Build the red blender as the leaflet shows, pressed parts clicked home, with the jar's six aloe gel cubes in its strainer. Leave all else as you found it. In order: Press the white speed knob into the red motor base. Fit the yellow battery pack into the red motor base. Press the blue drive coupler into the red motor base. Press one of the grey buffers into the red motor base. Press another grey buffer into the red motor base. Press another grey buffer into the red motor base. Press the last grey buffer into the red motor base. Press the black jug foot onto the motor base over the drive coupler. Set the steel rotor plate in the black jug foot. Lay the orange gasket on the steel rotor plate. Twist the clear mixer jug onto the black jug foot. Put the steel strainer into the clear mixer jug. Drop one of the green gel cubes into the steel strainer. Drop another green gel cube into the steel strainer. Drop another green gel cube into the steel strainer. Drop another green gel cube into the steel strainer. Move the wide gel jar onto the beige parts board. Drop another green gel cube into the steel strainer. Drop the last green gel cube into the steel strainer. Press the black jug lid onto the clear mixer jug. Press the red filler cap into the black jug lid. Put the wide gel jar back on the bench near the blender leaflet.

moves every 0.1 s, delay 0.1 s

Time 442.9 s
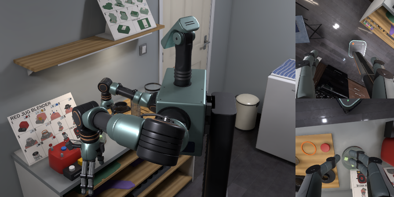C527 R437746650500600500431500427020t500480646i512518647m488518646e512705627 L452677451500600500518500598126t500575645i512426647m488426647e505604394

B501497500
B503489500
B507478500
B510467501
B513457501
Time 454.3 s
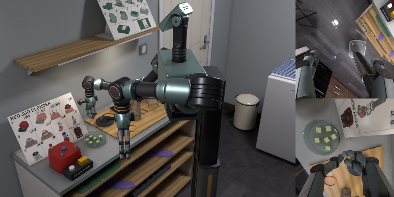C527 R407755680500600500444500583003t500489645i512513647m488505645e485708676 L474677496500600500492500600126t500575645i512426647m488426647e539603455

hold
hold
hold
hold
hold
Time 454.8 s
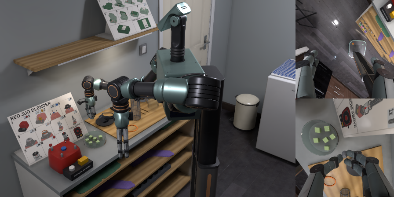C527 R407755681500600500444500583004t500488645i512512646m488505645e486708677 L473677496500600500492500600126t500575645i512426647m488426647e539604455

hold
hold
R497498490500503500500
R492497478500507500500
R485497465500511500500
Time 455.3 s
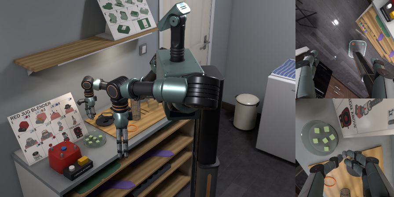C527 R406755678500600500447500585004t500488645i512512646m488505645e484709673 L473677497500600500492500600126t500575645i512426647m488426647e539604455

R479497456500513500500
R476497452501514500500
R476497450501515500500
R477496450500516500500
R477496451500516501500
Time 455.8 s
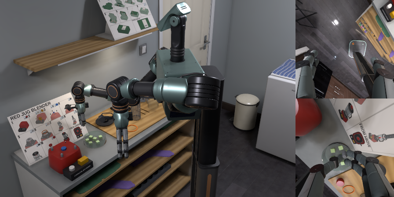C527 R394754654501600500470500595004t500488645i512512646m488505645e472707652 L473677496500600500492500600126t500575645i512426647m488426647e539604455

R478496451500515501500
R477496451500515500500
R478496455500515500500
R481497460500513501500
R486498469500509501500
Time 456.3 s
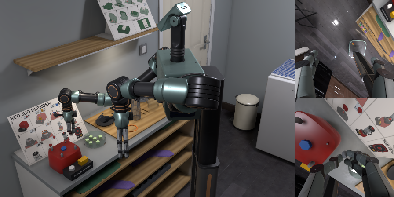C527 R382753629501600500498500600004t500488645i512512646m488505645e460696634 L473677496500600500492500600126t500575645i512426647m488426647e539604455

R491498480500506501500
R497498492
R501499499499501500500
hold
R501499502
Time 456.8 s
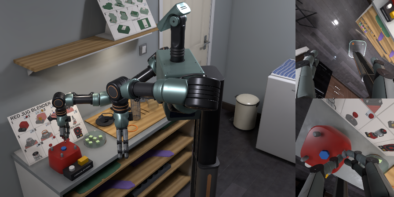C527 R379753621500600500506500600004t500488645i512512646m488505645e458692631 L473677496500600500492500600126t500575645i512426647m488426647e539604455

hold
hold
hold
Rt500504499i500495499
hold
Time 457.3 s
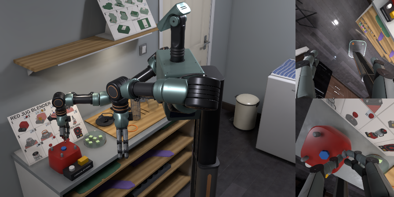C527 R378753621500600500506500600004t500488646i512512646m488505645e457692631 L473677496500600500492500600126t500575645i512426647m488426647e539604455

hold
R502504500
R504510499
R504513500501500501500
R503512501
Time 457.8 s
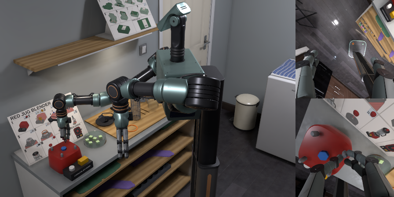C527 R379756620500600500506500600004t500488646i512512647m488505645e458692631 L473677496500600500492500600126t500575645i512426647m488426647e539604455

R502507501
R501502501
hold
R501499501
hold
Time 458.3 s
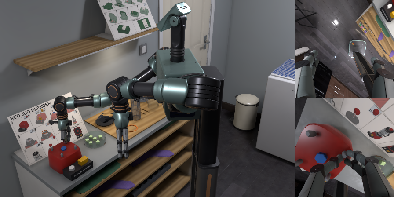C527 R379759620500600501506499600004t500488646i512512647m488505645e458693631 L473677496500600500492500600126t500575645i512426647m488426647e539604455

hold
hold
R502499502
hold
hold
Rt500503499i500495498
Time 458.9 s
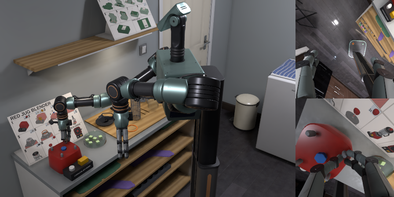C527 R379759620499600501506499600004t500488646i512512647m488505645e458693631 L473677496500600500492500600126t500575645i512426647m488426647e539604455

Rt500501499i500498499
Rt500499500i500501500m500501500
Rt500498500i500502500m500502500
Rt500497500i500504500m500504500
Rt500497500i500504500m500504500
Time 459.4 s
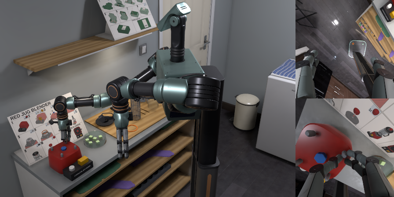C527 R379759621500600501506499600007t500486646i512514647m488506645e458693631 L473677496500600500492500600126t500575645i512426647m488426647e539604455

R501499501t500497500i500502500
Rt500499500m500505501
R501498501499500500500i500499500m500505501
R501496501495500500500
R501493502491500501500
R501491506488500501500m500502500
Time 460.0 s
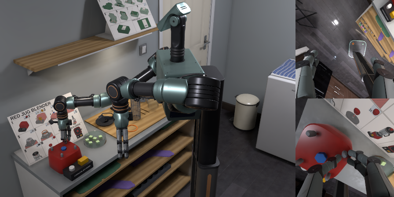C527 R379758620499600496506504600014t500483646i512516647m488513646e459694633 L473677496500600500492500600126t500575645i512426647m488426647e539604455

R501490510487500501500
R499492513490500501500
R498497514
R499502509
R501506503
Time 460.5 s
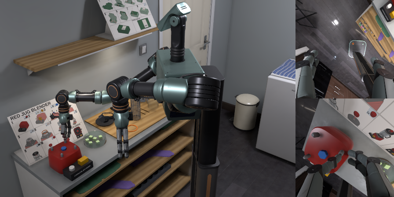C527 R378755625498598481505519598015t500483646i512516647m488515646e459694640 L473677497500600500492500600126t500575645i512426647m488426647e539604455

R502509501
R502513502
R502515503t500501500
R501517503
R501518503
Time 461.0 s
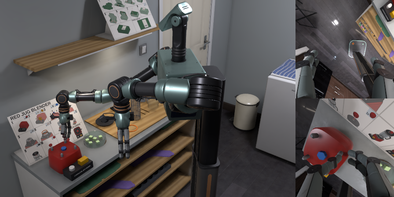C527 R378756625497598480505520598014t500484645i512516647m488515646e458693640 L474677496500600500492500600126t500575645i512426647m488426647e539604455

hold
Rt500499502
hold
Rt500499503
Rt500498503
R502516504t500493503i500504499m500505500
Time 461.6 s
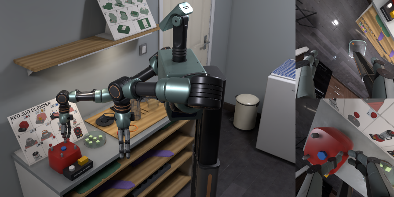C527 R378756625497598479504521598014t500485644i512516647m488515646e457693641 L474677496500600500492500600126t500575645i512426647m488426647e539603455

R502508503503501498500t500483503i500513500m500513501
R502497504t500471502i500520500m500521501
R509487513502499499500t500460499i500526500m500525500
R516477527502498500500t500468497i500527499m500527499
R526479539503497501500t500479498i500527499m500527499
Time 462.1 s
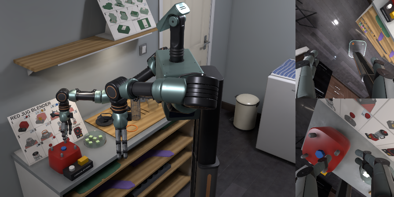C527 R379753630499598481504519598069t500452646i512538647m488538647e459696642 L472678496501600500492500600126t500575645i512426647m488426647e539604455

R529485545503496501500t500491500
R529490548502495500500t500497501i500510500
R526492549502495500500
R526494549502496500500
R526495547502496500500
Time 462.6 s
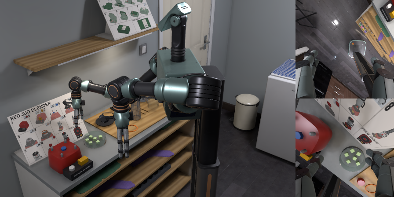C527 R393746654498599486496514599105t500438646i512561647m488560646e471705658 L473677496500600500492500600126t500575645i512426647m488426647e539604455

R527495547502496500500
R529496548502495500500
R529497549502495500500
R528499549502496500500
R527499549502496500500
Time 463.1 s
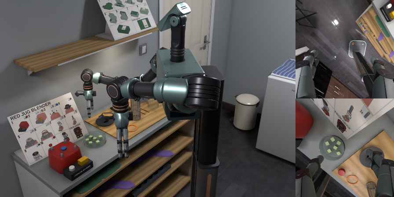C527 R407744680499599489488510599106t500438646i512561647m488560646e484705680 L473677496500600500492500600126t500575645i512426647m488426647e539604455

R527499548502496500500
R528500548502496500500
R529501548502495500500
R528502547502495500500
R528505548502496501500
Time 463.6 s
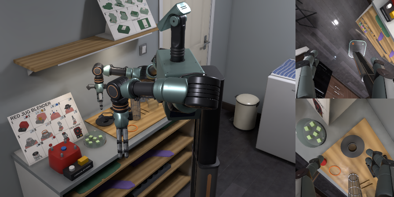C527 R422745708500600493479507598106t500438646i512561647m488560646e502691705 L473677497500600500492500600126t500575645i512426647m488426647e539604455

R527509547502496501500
R526513545502496500500
R526517545502496500500
R525520544502496500500
R526522543503496500500
